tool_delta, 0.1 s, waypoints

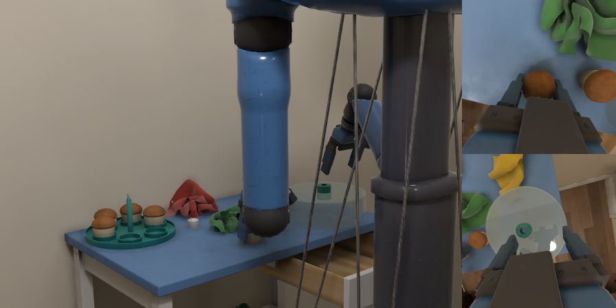R 298 435 1897, -22 92 32, 83 0 56, 94. L 40 552 1683, -18 97 18, 71 0 70, 61. Base. Camera 1401, -1 20 98, 100 3 0

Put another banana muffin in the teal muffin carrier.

R500499500500499500500 L500500500500500500499 B500500500
